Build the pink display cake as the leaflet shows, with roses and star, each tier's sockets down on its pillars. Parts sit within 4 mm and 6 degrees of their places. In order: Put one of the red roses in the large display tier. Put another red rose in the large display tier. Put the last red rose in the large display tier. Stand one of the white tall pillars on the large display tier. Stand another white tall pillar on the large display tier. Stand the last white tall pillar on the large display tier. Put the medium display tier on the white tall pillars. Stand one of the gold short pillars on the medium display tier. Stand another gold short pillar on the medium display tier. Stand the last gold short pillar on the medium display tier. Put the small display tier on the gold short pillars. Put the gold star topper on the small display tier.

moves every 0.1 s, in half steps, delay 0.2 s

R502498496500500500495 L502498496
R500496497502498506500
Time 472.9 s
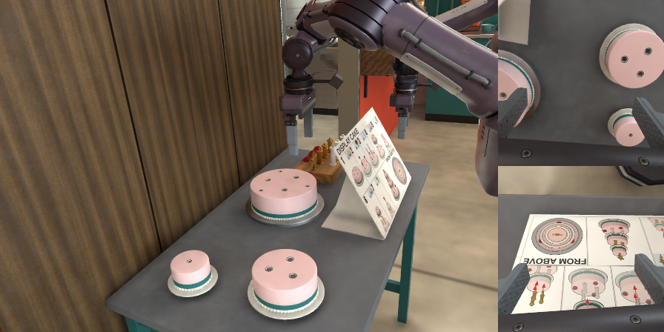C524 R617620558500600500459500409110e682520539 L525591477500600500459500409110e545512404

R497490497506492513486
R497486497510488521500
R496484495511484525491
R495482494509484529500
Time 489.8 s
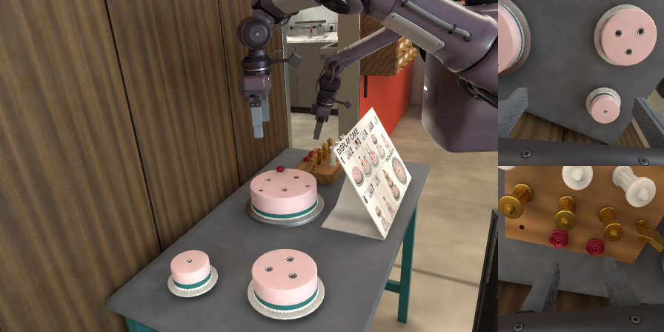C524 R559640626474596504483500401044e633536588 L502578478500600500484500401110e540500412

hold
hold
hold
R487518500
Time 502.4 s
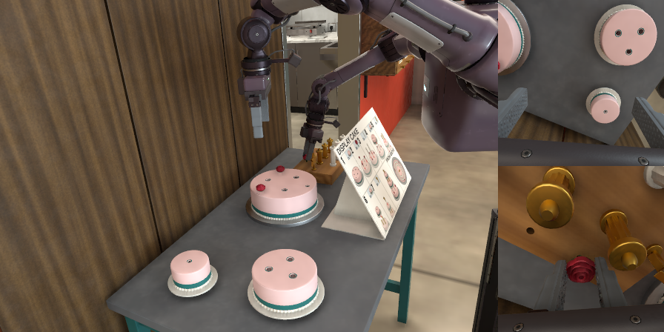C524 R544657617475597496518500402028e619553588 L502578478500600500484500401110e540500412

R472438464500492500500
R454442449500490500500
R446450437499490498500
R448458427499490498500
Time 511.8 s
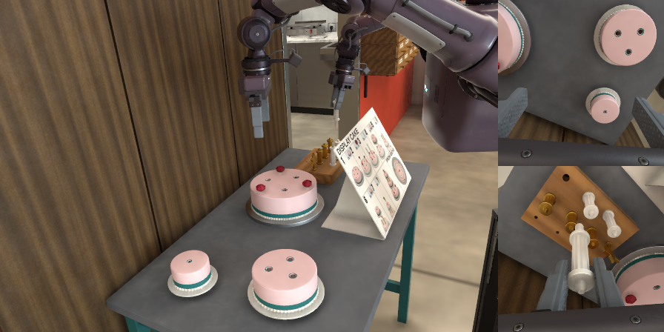C524 R570610618475597493527500404024e647521581 L502578478500600500484500401110e540500413

R422482428
R421494427
R421500427
R422504424
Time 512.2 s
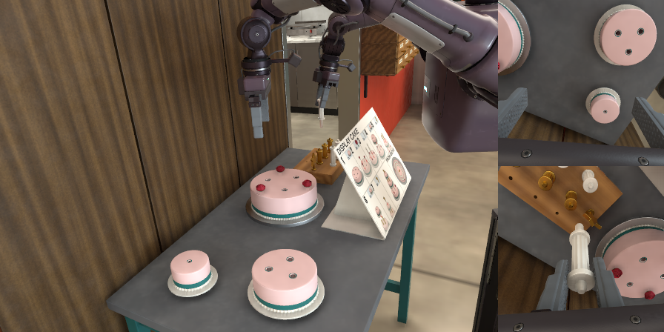C524 R550606601475597493527500404024e640527585 L502578478500600500484500401110e540500413

R423510426
R423516426
R422522428
R424528428
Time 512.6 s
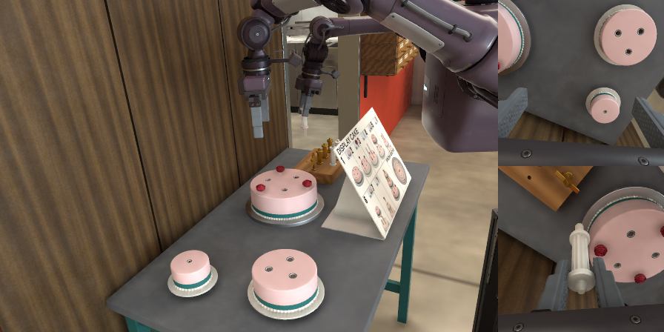C524 R535609587475597493527500404024e626542589 L502578478500600500484500401110e540500413

R427532428e411554489
R427538430e416528486
R428540432e419518483
R434546436e424518479
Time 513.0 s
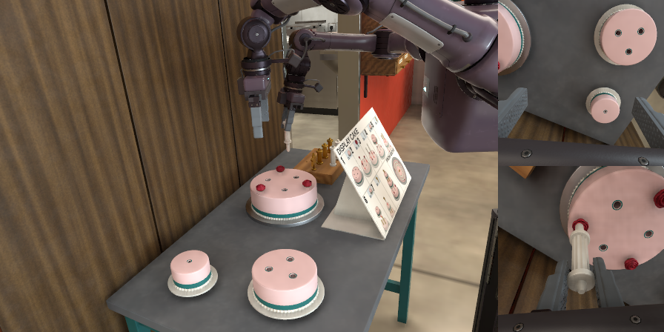C524 R518616572475597493527500404024e607554587 L502578478500600500484500401110e540500413

R439548440e429514476
R452540454e444504480
R469528468
R488514484
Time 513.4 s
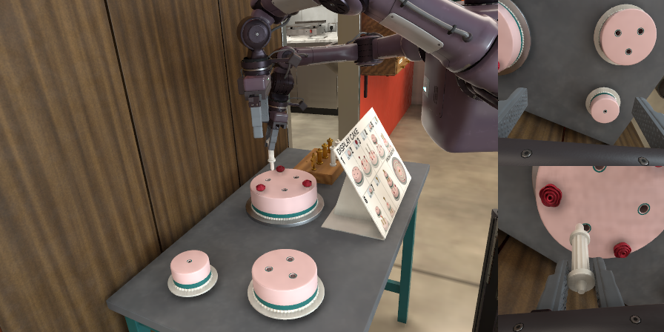C524 R503627559475597493527500404024e593556582 L502578478500600500484500401110e540500413

hold
hold
hold
R502500499
